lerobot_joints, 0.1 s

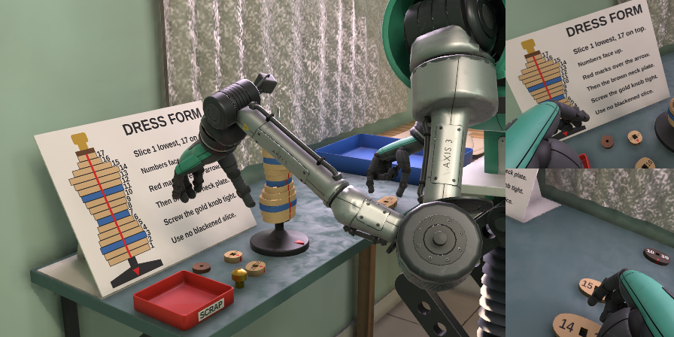R joints 45 89 -85 126 28 -16 75, 348 -235 42, -6 39 -92, 99 12 -1, 34, tips 15 13 125, 15 81 126, 7 43 74, -10 40 66, -22 39 60. L joints -15 28 32 132 59 -82 11, 372 312 173, 1 -39 -92, -100 -1 0, 96, tips 15 12 123, 21 -106 124, 4 -106 125, -13 -107 122, -28 -104 102. Torso joints 279. Camera -295 1054 496, 60 -75 -27, -78 -62 -2
{"right_j1.pos": 44.5, "right_j2.pos": 88.9, "right_j3.pos": -84.6, "right_j4.pos": 126.2, "right_j5.pos": 28.2, "right_j6.pos": -16.1, "right_j7.pos": 74.5, "right_grip.pos": 35, "right_thumb_x.pos": 14.7, "right_thumb_y.pos": 13.0, "right_thumb_z.pos": 124.6, "right_index_x.pos": 14.9, "right_index_y.pos": 80.6, "right_index_z.pos": 125.7, "right_middle_x.pos": 6.5, "right_middle_y.pos": 43.2, "right_middle_z.pos": 73.8, "right_ring_x.pos": -9.6, "right_ring_y.pos": 39.7, "right_ring_z.pos": 66.4, "right_little_x.pos": -21.7, "right_little_y.pos": 38.7, "right_little_z.pos": 59.7, "left_j1.pos": -14.8, "left_j2.pos": 28.5, "left_j3.pos": 31.7, "left_j4.pos": 132.4, "left_j5.pos": 59.5, "left_j6.pos": -82.4, "left_j7.pos": 10.9, "left_grip.pos": 100, "left_thumb_x.pos": 15.1, "left_thumb_y.pos": 12.0, "left_thumb_z.pos": 123.1, "left_index_x.pos": 21.1, "left_index_y.pos": -105.7, "left_index_z.pos": 124.2, "left_middle_x.pos": 4.0, "left_middle_y.pos": -106.2, "left_middle_z.pos": 125.3, "left_ring_x.pos": -12.5, "left_ring_y.pos": -106.9, "left_ring_z.pos": 121.5, "left_little_x.pos": -28.1, "left_little_y.pos": -104.4, "left_little_z.pos": 102.2, "t1.pos": 279.1}

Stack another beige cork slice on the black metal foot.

{"right_j1.pos": 43.6, "right_j2.pos": 88.1, "right_j3.pos": -85.0, "right_j4.pos": 124.6, "right_j5.pos": 25.5, "right_j6.pos": -15.0, "right_j7.pos": 76.5, "right_grip.pos": 35, "right_thumb_x.pos": 14.6, "right_thumb_y.pos": 13.1, "right_thumb_z.pos": 124.6, "right_index_x.pos": 14.9, "right_index_y.pos": 80.8, "right_index_z.pos": 125.7, "right_middle_x.pos": 6.6, "right_middle_y.pos": 43.6, "right_middle_z.pos": 73.1, "right_ring_x.pos": -9.7, "right_ring_y.pos": 40.2, "right_ring_z.pos": 65.9, "right_little_x.pos": -21.5, "right_little_y.pos": 38.7, "right_little_z.pos": 59.7, "left_j1.pos": -14.8, "left_j2.pos": 28.5, "left_j3.pos": 31.7, "left_j4.pos": 132.4, "left_j5.pos": 59.5, "left_j6.pos": -82.4, "left_j7.pos": 10.9, "left_grip.pos": 100, "left_thumb_x.pos": 15.0, "left_thumb_y.pos": 12.0, "left_thumb_z.pos": 123.1, "left_index_x.pos": 21.1, "left_index_y.pos": -105.7, "left_index_z.pos": 124.2, "left_middle_x.pos": 4.0, "left_middle_y.pos": -106.2, "left_middle_z.pos": 125.3, "left_ring_x.pos": -12.6, "left_ring_y.pos": -106.9, "left_ring_z.pos": 121.5, "left_little_x.pos": -28.1, "left_little_y.pos": -104.4, "left_little_z.pos": 102.2, "t1.pos": 279.2}
